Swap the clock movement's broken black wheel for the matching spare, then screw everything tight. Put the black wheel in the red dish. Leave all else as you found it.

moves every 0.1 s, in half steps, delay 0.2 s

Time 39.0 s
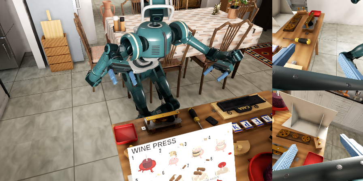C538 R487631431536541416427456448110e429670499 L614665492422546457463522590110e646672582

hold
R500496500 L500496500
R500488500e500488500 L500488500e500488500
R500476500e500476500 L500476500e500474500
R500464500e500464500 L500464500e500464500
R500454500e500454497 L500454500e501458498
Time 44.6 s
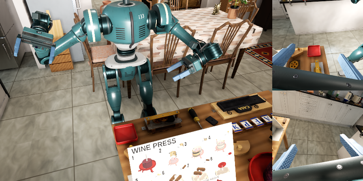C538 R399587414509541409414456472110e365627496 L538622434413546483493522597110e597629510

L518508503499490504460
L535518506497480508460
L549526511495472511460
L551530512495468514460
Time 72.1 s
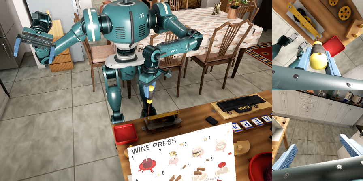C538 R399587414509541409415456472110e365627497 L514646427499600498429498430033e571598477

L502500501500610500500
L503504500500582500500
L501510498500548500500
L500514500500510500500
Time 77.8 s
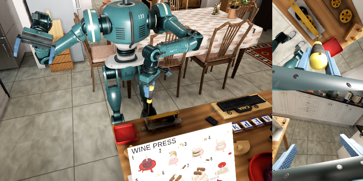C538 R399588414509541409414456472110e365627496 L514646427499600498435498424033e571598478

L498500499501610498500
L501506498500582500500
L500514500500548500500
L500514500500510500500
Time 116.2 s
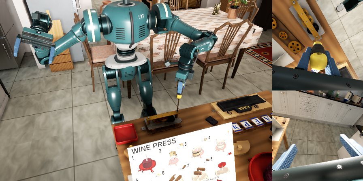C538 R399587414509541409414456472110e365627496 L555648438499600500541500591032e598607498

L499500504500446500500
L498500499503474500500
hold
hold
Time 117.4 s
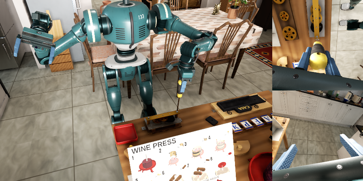C538 R399587414509541409414456472110e365627496 L555646438498600500504500600032e598608499

L501500498500614500500
L501500498500614500500e501488498
L501500498500616500500
L499498502498616499500
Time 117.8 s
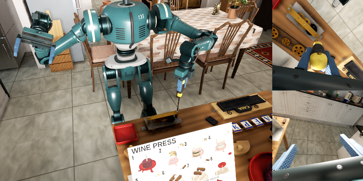C538 R399587414509541409414456472110e365627496 L555646438499600501574500567032e598607498

L497500500498616499500
L501500498500614500500e501486498
L498500499501616498500
L500498500500616500500
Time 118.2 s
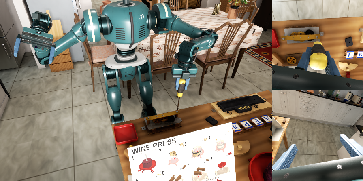C538 R399587414509541409414456472110e365627496 L555646438501600500598499480032e598604498

L498500499500616500500
L500500500500614500500
L498500503498616499500e505492504
L498498503498614499500
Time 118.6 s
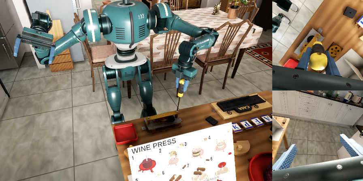C538 R399587414509541409414456472110e365627496 L555646438501600500560499420032e598603498

L500498500500616500500
L500500500500614500500
L501500498500614500500e505490504
L500500503498616499500
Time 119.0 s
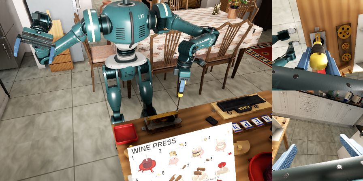C538 R399588414509541409414456472110e365627496 L555646438501600498471498404032e599601498

L500498503498614499500
L502500501500614500500
L502502501500610500500
L500508500500582500500
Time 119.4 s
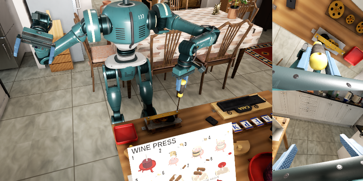C538 R399587414509541409414456472110e365627496 L555646439500600497415498448032e600600499

L500514500500548500500e500498500
L500516500500508500500
L500512497500476500500
L498512499500436500500
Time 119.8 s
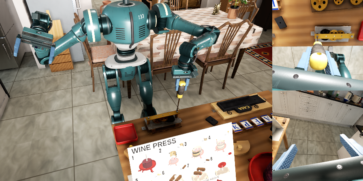C538 R399587414509541409414456472110e365627496 L555648439499600498400499496032e600600499

L498512499500404500500
L498512499500386500500
L500512500499384502500
L501512498499382502500e498506499
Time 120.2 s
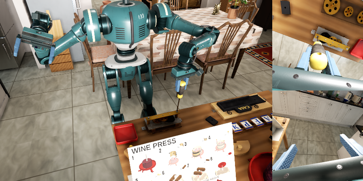C538 R399587414509541409414456472110e365627496 L555648438500600498414499448032e600601499

L500512497500382500500
L501512498500384500500
L501512498500384500500
L503512500500382500500
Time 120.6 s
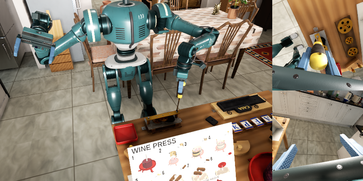C538 R399587414509541409414456472110e365627496 L555648438501600498480498402032e599602498

L500508500500382503500
L503508500500384503500e498504499
L502508501500384503500
L497508500500382500500
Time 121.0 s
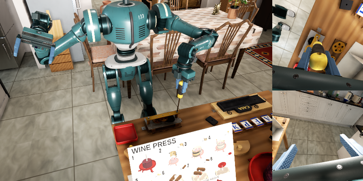C538 R399587414509541409414456472110e365627496 L555648438502600499559498420032e598604498

L497508500500382500500
L501504498502384501500
L503504500500384503500
L502504501499384502500
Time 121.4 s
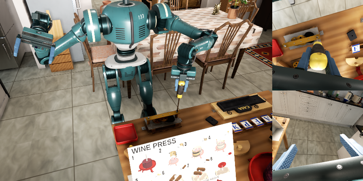C538 R398587414509541409414456472110e365627496 L555648438501600500600499500032e598606498

L500504500500382500500e500506503
L499504502500384500500
L503504500502384501500
L503504500502384501500
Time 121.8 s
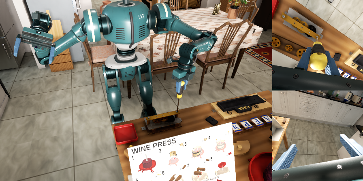C538 R399587414509541409414456472110e365627496 L555648438500600501575500566032e597608498

L499504502500388500500
L500504503500414500500
L500504503500444500500
L502504501502472501500
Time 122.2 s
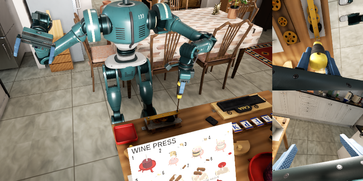C538 R399587414509541409414456472110e365627496 L555648438499600499505501600032e597610498

hold
hold
hold
L499494502501514498500e502486497
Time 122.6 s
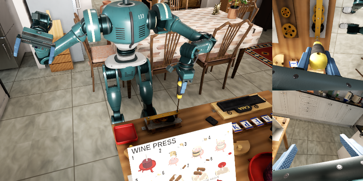C538 R399587414509541409414456472110e365627496 L555648438498600499488501599032e597611499

L499486502501534498500e507470498
L499486502501568498500e507468498
L500492500500596500500e504476498
L501498498500612500500e503488500
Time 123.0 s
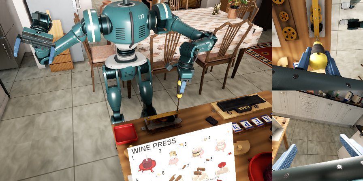C538 R399587414509541409414456472110e365627496 L555647438499600500505500600032e598608498

L503500500500614500500
L501500498500614500500
L501498498500616500500
L500500500500614500500e501486498
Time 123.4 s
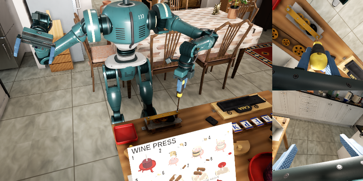C538 R399588414509541409414456472110e365627496 L555646438499600501575500566032e598605498

L500500500500614500500
L499498502498614499500
L499500502498614499500
L497500498501614498500
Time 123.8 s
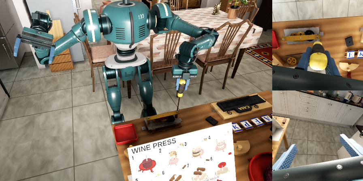C538 R399587414509541409414456472110e365627496 L555646438500600500599500489032e598603498

L497500498501616498500e500490497
L500500500500614500500
L502500501500616500500
L500498500500616500500
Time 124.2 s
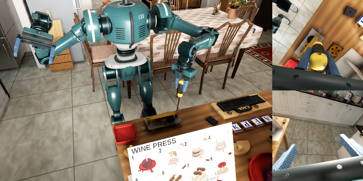C538 R399588414509541409414456472110e365627496 L555646438502600500559499419032e598602497

L496498502498614499500e505488504
L500500500500614500500
L502500501500616500500
L502500501500616500500
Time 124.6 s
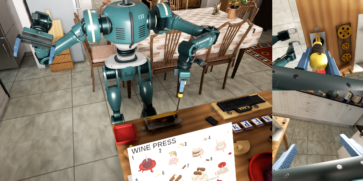C538 R399587414509541409414456472110e365627496 L555646438501600498470498404032e599600498

L500500500500616500500
L500500500500616500500
L500500500500610500500e503490502
L500506503498582499500
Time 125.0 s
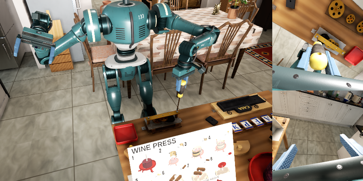C538 R399587414509541409414456472110e365627496 L555646438500600498414499449032e600600499

L499510502498548499500
L499514502500510500500
L501512498502478501500
L501512498502440501500
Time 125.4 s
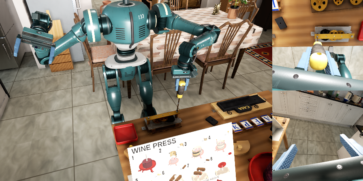C538 R399587414509541409414456472110e365627496 L555648439500600497400499496032e600599499

L497512500500410500500
L499508502502396501500
L499506502502392501500
L500506503500390503500e498504499
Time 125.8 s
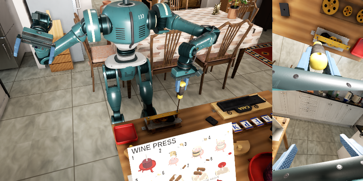C538 R399587414509541409414456472110e365627496 L555648438501600497412499452032e600600499

L497506500502392501500
L499506502500392503500
L499506502500392503500
L500506500500392503500
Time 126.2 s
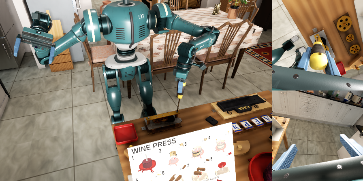C538 R399587414509541409414456472110e365627496 L555648438502600497470498405032e600601499

L500506497503392502500e497506498
L498506499502392501500
L502506501500392503500
L503506500500392503500
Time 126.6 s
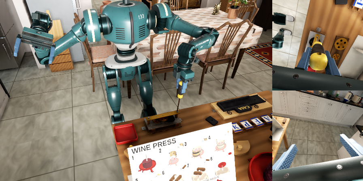C538 R399588414509541409414456472110e365627496 L555648438502600499545498410032e599602498

L503506500500392503500
L499506502500392500500e497506498
L499506502500390500500
L499506502500392500500
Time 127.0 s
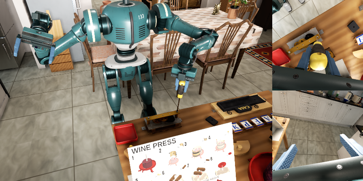C538 R399587414509541409414456472110e365627496 L555648438501600500594499467032e598604498

L501506498502392501500
L501506498502392501500e499510502
L503506500502392501500
L500506503500392500500
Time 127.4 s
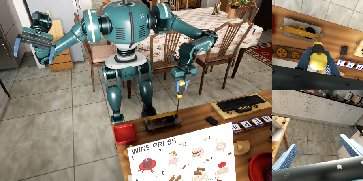C538 R399587414509541409414456472110e365627496 L555648438500600500591500541032e598606498

L500506503500392500500
L502506501502390501500e502506504
L502504501502396501500
L502504501502420501500
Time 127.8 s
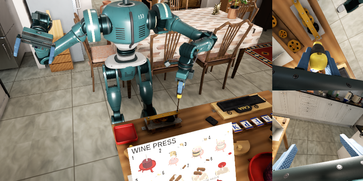C538 R399587414509541409414456472110e365627496 L555648438499600500537501593032e598608498

L500504503500446500500
L500504503500472500500
hold
L500504500503496500500
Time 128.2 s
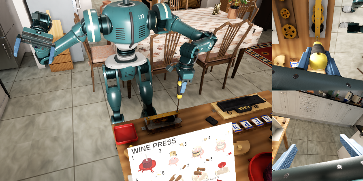C538 R399587414509541409414456472110e365627496 L555648438498600499487501599032e598609499

hold
L500504500
L500504503500502500500
L500494503500514500500
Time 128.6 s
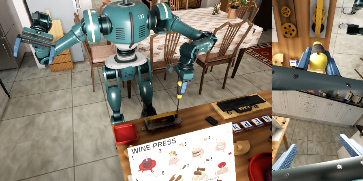C538 R399587414509541409414456472110e365627496 L555648438498600499486501599032e598609499

L499486502501534498500
L501486498503566500500
L502494501500596500500
L501498498500612500500
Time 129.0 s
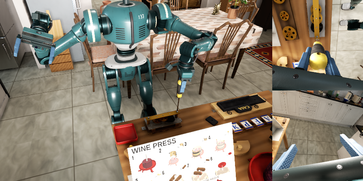C538 R399587414509541409414456472110e365627496 L555646439499600500503500600032e598608499

L501500498500614500500e499484494
L500500497500614500500
L499500502498614499500
L499498502498614499500
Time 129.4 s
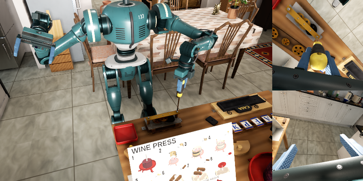C538 R399587414509541409414456472110e365627496 L555646438499600501574500567032e598606498

L501498498500616500500
L498500499501614498500e501488498
L497500498501614498500
L498500499500616500500
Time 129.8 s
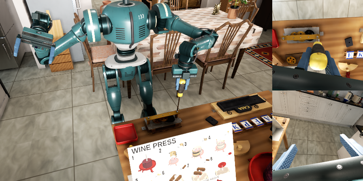C538 R399587414509541409414456472110e365627496 L555646438500600500600500491032e598604498

L499500502500616500500
L502500501500614500500
L500498500500616500500e505488504
L500500500500614500500
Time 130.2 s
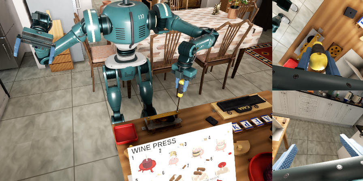C538 R399587414509541409414456472110e365627496 L555646438502600499560499420032e598603498

L498500503498616499500
L498500503498614499500
L500498500500614500500
L503498500500614500500e505488504
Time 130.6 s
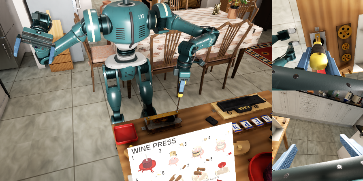C538 R399587414509541409414456472110e365627496 L555646439501600498482498402032e599601498

L503500500500614500500
L502500501500616500500
L500500500500610500500
L500506500500584500500
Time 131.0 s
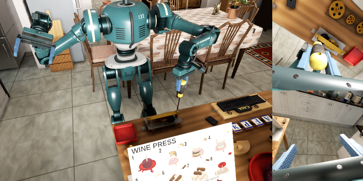C538 R399587414509541409414456472110e365627496 L555646438500600498415499447032e600600499

L500512500500548500500
L500514500500510500500
L501512498500476500500
L500512500500440500500
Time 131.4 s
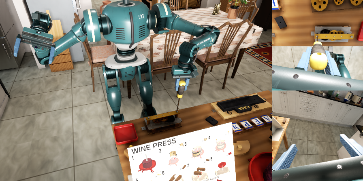C538 R399587414509541409414456472110e365627496 L555647438499600498400499495032e600600499

L500512500500412500500e498506499
L500512500500398500500e500504500
L500512500500392500500e498506499
L500512500500392500500e497508498
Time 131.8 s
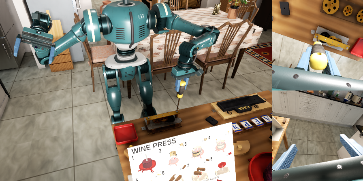C538 R399588414509541409414456472110e365627496 L555647438500600498413498451032e600601499

L502512501500392500500e497508498
L500512497501392498500
L502512497503394500500
L504512501502392501500
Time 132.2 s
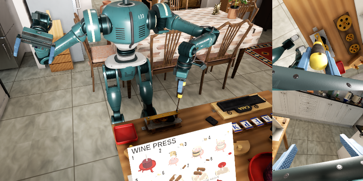C538 R398587414509541409414456472110e365627496 L555647438500600497471497404032e600601499

L503512502500392500500
L502512501501392498500
L503512500503392500500e495508496
L503512500503394500500e497504498
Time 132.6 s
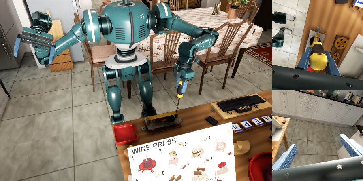C538 R399587414509541409414456472110e365627496 L555647438501600498545498411032e599603498

L503512502503394500500
L503512502503394500500
L502512504503392500500
L502510504503392500500
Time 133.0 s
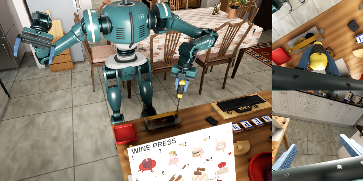C538 R399587414509541409414456472110e365627496 L555647438500600499594499466032e598604498

L499510504503394500500
L502510501504394501500e499510502
L499510502504398501500e500506503
L502510504503418502500
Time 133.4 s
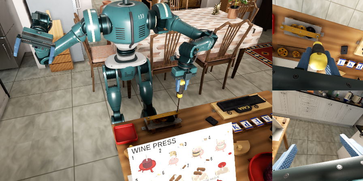C538 R399587414509541409414456472110e365627496 L555647438500600499592500540032e598606498

L499510504502446501500
L500510503503472502500
hold
hold
